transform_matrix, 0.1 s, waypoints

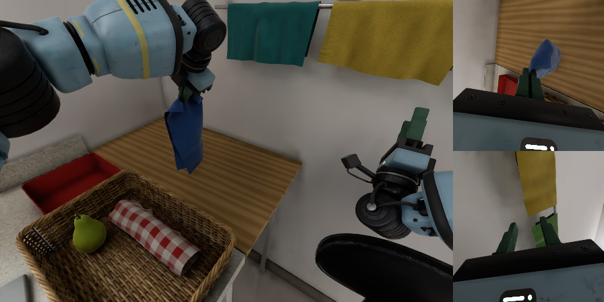R 604 -300 1205, 72 -33 61, -56 26 79, 45. L 680 224 1198, 40 42 -81, -35 -75 -56, 3. Base. Head 10 35. Camera 168 15 1392, 81 14 -57, 17 -99 0
right matrix: 0.418 -0.557 0.718 0.604 0.908 0.261 -0.327 -0.300 -0.005 0.789 0.615 1.205; gripper: 0.045
left matrix: 0.850 -0.345 0.398 0.680 -0.504 -0.753 0.422 0.224 0.154 -0.560 -0.814 1.198; gripper: 0.003
base: 0.000 0.000 0.000
head: 0.173 0.610

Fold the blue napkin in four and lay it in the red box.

right matrix: 0.416 -0.552 0.723 0.604 0.910 0.256 -0.328 -0.301 -0.004 0.794 0.608 1.205
left matrix: 0.850 -0.345 0.399 0.680 -0.504 -0.753 0.423 0.224 0.154 -0.560 -0.814 1.198; gripper: 0.000
head: 0.172 0.607
